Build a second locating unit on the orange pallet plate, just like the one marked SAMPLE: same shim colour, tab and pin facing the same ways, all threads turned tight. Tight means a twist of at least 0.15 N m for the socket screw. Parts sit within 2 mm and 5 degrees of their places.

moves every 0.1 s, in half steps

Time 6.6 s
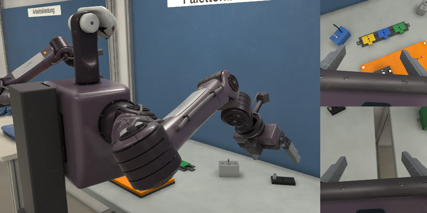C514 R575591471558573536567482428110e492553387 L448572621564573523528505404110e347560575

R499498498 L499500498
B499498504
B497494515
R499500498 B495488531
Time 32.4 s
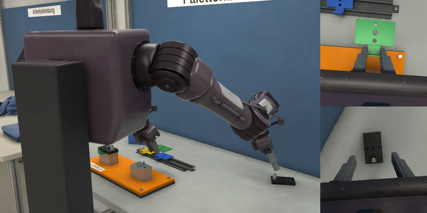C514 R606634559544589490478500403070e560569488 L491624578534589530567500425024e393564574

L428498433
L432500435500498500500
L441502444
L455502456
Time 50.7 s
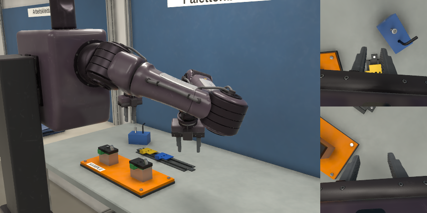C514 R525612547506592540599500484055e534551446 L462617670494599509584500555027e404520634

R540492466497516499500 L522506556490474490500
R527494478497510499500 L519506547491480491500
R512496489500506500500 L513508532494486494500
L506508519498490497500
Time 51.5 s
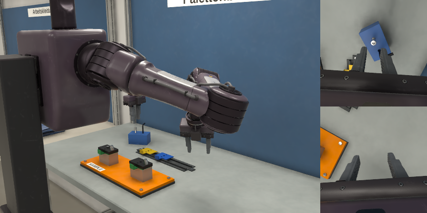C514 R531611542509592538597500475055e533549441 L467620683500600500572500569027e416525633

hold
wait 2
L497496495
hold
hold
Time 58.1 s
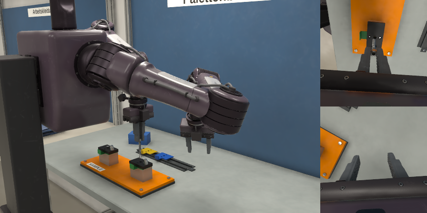C514 R532611541509592538597500475055e533549442 L478608565500600500574500567012e440509621

hold
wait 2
L497498504
L497500506
hold
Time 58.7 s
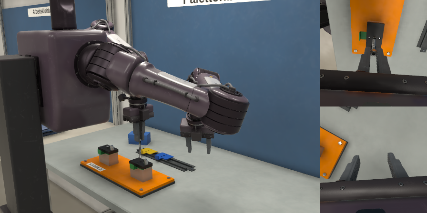C514 R532611541509592538597500475055e533549442 L478608566500600500574500567012e440509621

hold
hold
L497508499497502499500
L498518501496502497500
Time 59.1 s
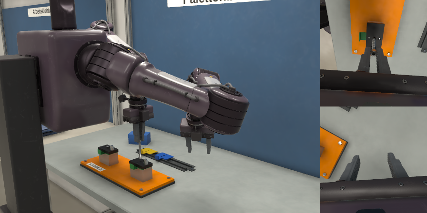C514 R532611541509592538597500475055e533549442 L478609566500600499575501566012e439509621

L497522502
L498520501
L497520499
L497520499
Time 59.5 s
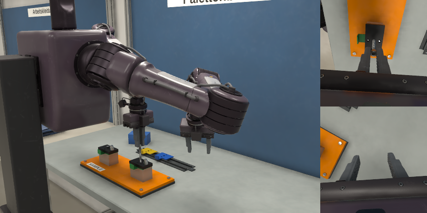C514 R532611541509592538597500475055e533549442 L478614566500600498575501566012e440513622

L497526499
L497532499
L496538500e510518497
L498540501
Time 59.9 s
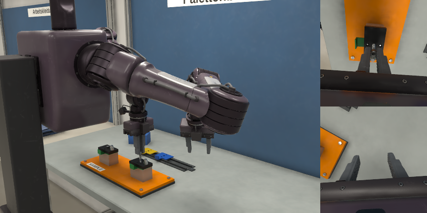C514 R532611541509592538597500475055e533549442 L478622566500600498575501566012e442517621

L497536499
L497526499
L497518499
L498514501
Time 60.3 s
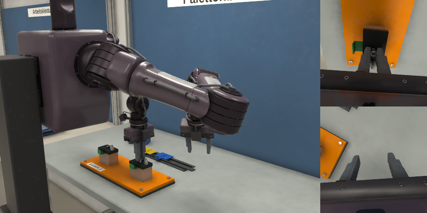C514 R532611541509592538597500476055e533549442 L478628566500600498575501566012e443521621

hold
hold
hold
L497498502500546500500
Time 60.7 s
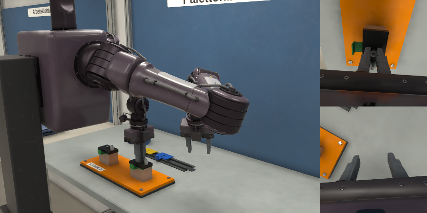C514 R532611541509592538597500475055e533549442 L478629566500600498578501563012e443521621

L498498501500592500500e514474488
L498498501500608500500
L498498501500610500500e515470485
L498498501501610497500
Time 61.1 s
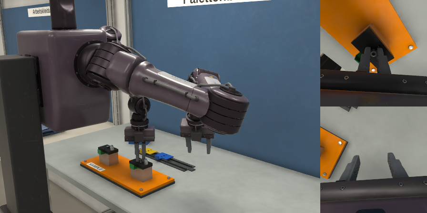C514 R532611541509592538597500475055e533549442 L478629566499600498599501486012e446516618

L498498501501608497500e516466480
L498498501500608500500e515480482
L497498499502608499500e510494490
L497498499501608497500e504502495
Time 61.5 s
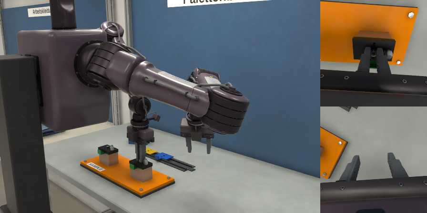C514 R532611541509592538597500475055e533549442 L479629566498600500556501417012e449511614

L497498499500610500500e506498494
L497498499500610500500
L497498499499608498500e503498496
L497498499500608500500e500502500
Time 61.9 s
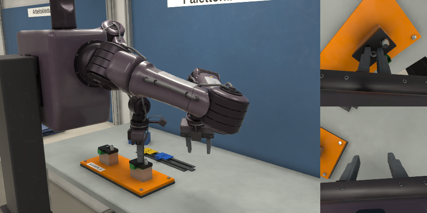C514 R532611541509592538597500475055e533549442 L479629566499600502477501403012e450510613

L496498500500608500500e500504500
L496498500499608498500e498500501
L496498500499608498500e496500505
L496498500502610499500e497506504
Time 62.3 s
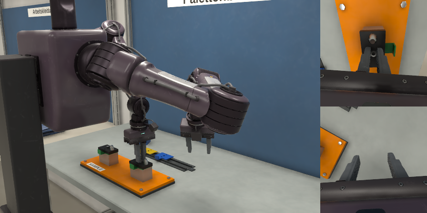C514 R532611541509592538597500475055e533549442 L478629566501600502412501452012e450510613

L496498500502610499500e497504504
L496498500500608500500e496502505
L496498500500608500500e496500505
L496498500499610498500
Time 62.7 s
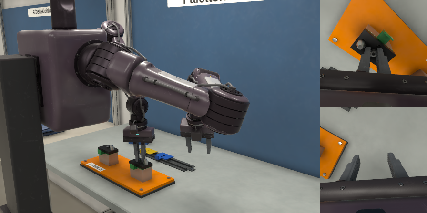C514 R532611541509592538597500476055e533549442 L478629566502600501405501532012e449511614

L496498500500602500510
L496498500502566499507
L496498500502528499500
L496498500500508500500
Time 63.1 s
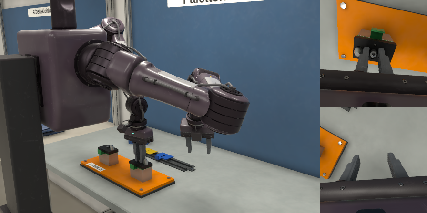C514 R532611541509592538597500476055e533549442 L478629566502600501427501568019e450508612

hold
L498500501
hold
hold
hold
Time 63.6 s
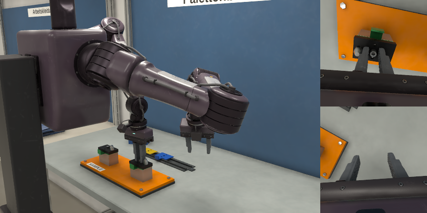C514 R532611541509592538597500476055e533549442 L478629566502600500427501568019e450508612

L496498500500450500500
L497498502500402500500
L497500504500388500500
L497500502498386501500
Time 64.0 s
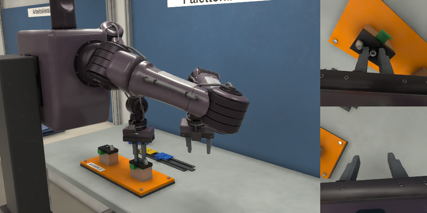C514 R532611541509592538597500475055e533549442 L478629566502600502401501517019e448512615

L498500501498384501500e492528511
L500498500500384500500
L497498499500386500500
L496500500500386500500
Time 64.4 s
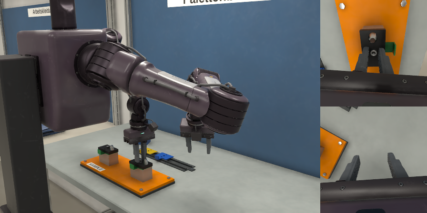C514 R532611541509592538597500475055e533549442 L478629566500600501424501435019e446519618

L497500502500386500500
L498498501500386500500
L498498501500384500500e490526510
L498500501500384500500
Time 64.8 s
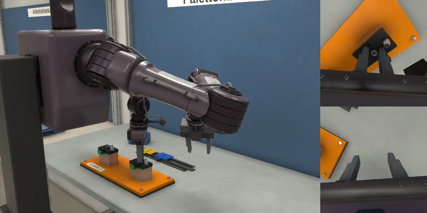C514 R532611541509592538597500476055e533549442 L478629566499600501502501400019e443526621

L498500501500386500500
L497500502500386500500e488524507
L496500500500386500500
L496498500500386500500e491514505
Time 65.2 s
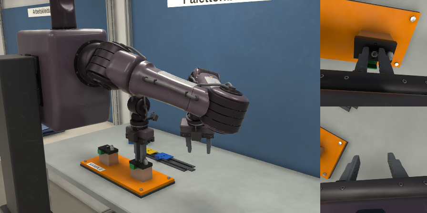C514 R532611541509592538597500476055e533549442 L478629566499600500578500438019e440531623

L496498500500386500500e498498501
L497498499502386499500
L497500499500384500500e499506498
L497500499500384500500e502496499
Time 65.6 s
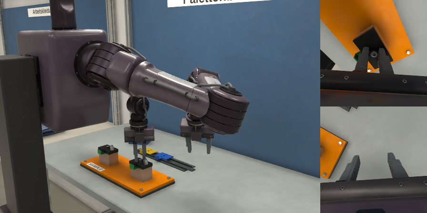C514 R532611541509592538597500475055e533549442 L478629566500600499598500520019e440532623

L498498501500386500500
L497498499500386500500e502498499
L497500499500386500500e503498498
L497498499500386500500e503494498
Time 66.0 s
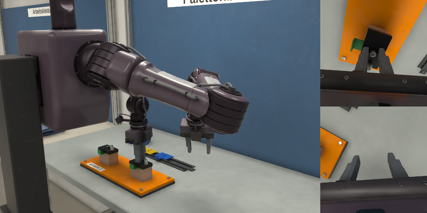C514 R532611541509592538597500475055e533549442 L478629566501600500547500588019e440532623

L497500499498384501500e502496499
L499500498500392500481
L499500498500430500500
L497498499500472500500
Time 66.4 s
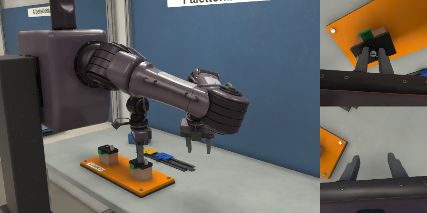C514 R532611541509592538597500475055e533549442 L478629566501600500476500597016e440533623

hold
L497498502500500500500
hold
L497498502500500500500
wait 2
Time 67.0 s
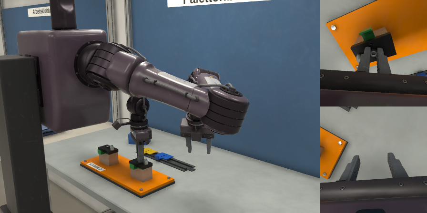C514 R532611541509592538597500475055e533549442 L478629566500600500473500596012e440534623

L497498502500548500500e507484496
L497498502500598500500
L497498502500614500500
L497498502502616499500e511470496
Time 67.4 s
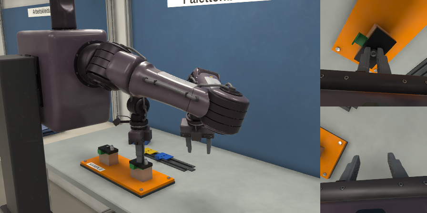C514 R532611541509592538597500475055e533549442 L478629566500600500540500592012e441530622

L497498502502616499500
L497498502500616500500
L497498502502616499500e513470490
L497498502502614499500
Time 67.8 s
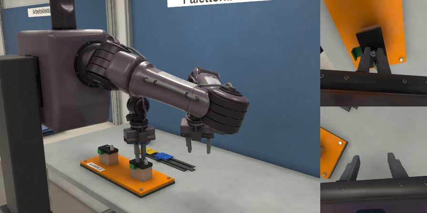C514 R532611541509592538597500476055e533549442 L478629566500600500596500527012e444524621

L497498502502614499500
L496498500502614499500e512468489
L496498500500614500500
L496498500500616500500e515466482
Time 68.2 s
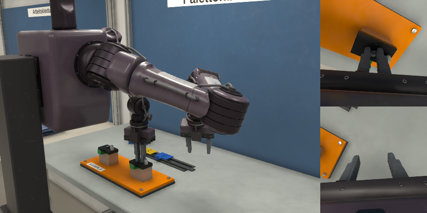C514 R532611541509592538597500475055e533549442 L478629566500600500583500444012e446517618

L496498500501616497500
L496498500501614497500
L496498500500614500500e505488493
L496498500500614500500e503498496
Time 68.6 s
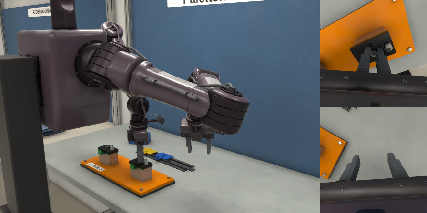C514 R532611541509592538597500475055e533549442 L478629566500600500510500400012e448512615

L496498500500614500500e500502500
L496498500500616500500e500500500
L496498500502616499500e502500499
L496498500502614499500e504498495
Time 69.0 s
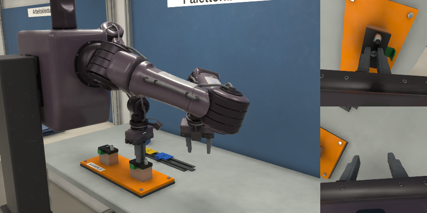C514 R532611541509592538597500476055e533549442 L478629566500600500429500429012e449512615

L497498502500614500500e500500500
L497498502500616500500e496504505
L497498502500614500500e500500500
L497498502500614500500
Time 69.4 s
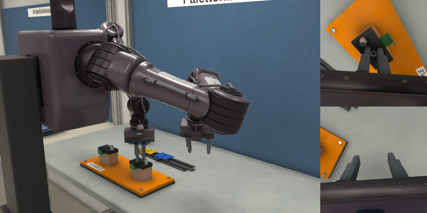C514 R532611541509592538597500475055e533549442 L478629566500600500400500509012e449512615

L497498502502614499500
L496498500502608499510
L497498502500570500507
L496498500500528500500
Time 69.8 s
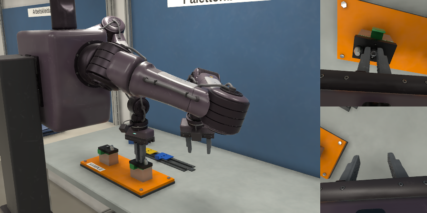C514 R532611541509592538597500475055e533549442 L478629566500600500425500567012e451507611

L497498502500508500500
hold
hold
hold
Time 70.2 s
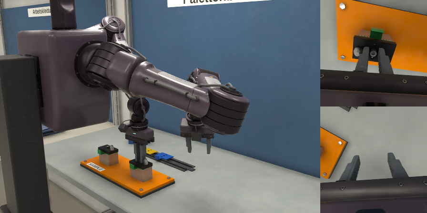C514 R532611541509592538597500476055e533549442 L478629566500600500427500568019e451506611

L497498499
hold
hold
hold
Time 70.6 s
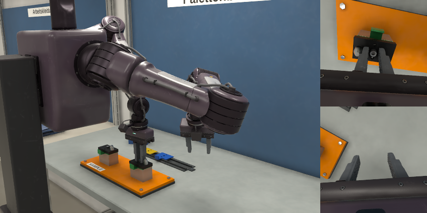C514 R532611541509592538597500476055e533549442 L478629566500600500427500568019e451506611

L497500502500450500500
L497500502500402500500
L497498502500388500500
L497498502500386500500
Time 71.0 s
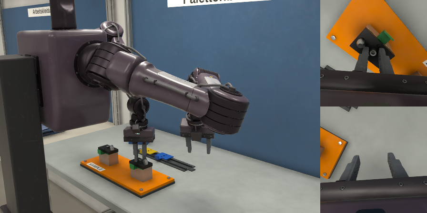C514 R532611541509592538597500475055e533549442 L478629566500600500400500506019e449511615

L497500502500384500500e488528516
L497500499500384500500
L497498499500386500500
L497498499500386500500
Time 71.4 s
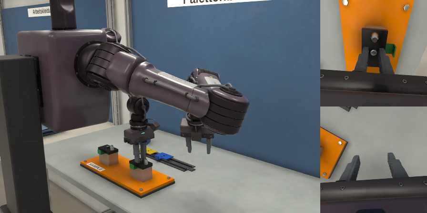C514 R532611541509592538597500475055e533549442 L478629566500600500432500426019e446518619

L498500501500386500500
L497500502500386500500
L496500500500386500500e492524507
L497500499500386500500
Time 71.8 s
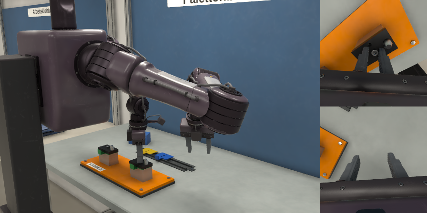C514 R532611541509592538597500475055e533549442 L478629566500600500513500401019e443524621

L497498499500386500500
L497500499500386500500
L498500501500386500500
L498498501500384500500e493518504
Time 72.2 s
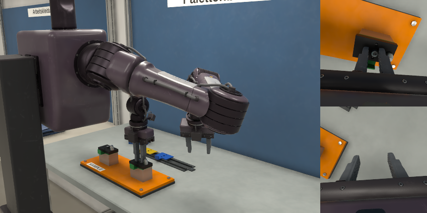C514 R532611541509592538597500475055e533549442 L478629567501600500584500446019e440531623

L497498499500384500500e500504500
L497500499498386501500e500500500
L497500499498386501500
L497498499500386500500e502500499
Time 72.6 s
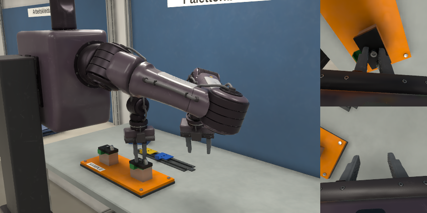C514 R532611541509592538597500475055e533549442 L478629566500600500595500531019e440533623

L496498500500386500500e506494494
L498498501500386500500e502498499
L497500499498386501500e502496499
L497500499498384501500
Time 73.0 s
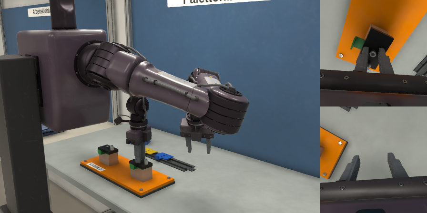C514 R532611541509592538597500475055e533549442 L478629566500600500537500593019e440531623

L497498499500384500500
L497500499500392500481e496520500
L500500500500432500500
L498498501500472500500
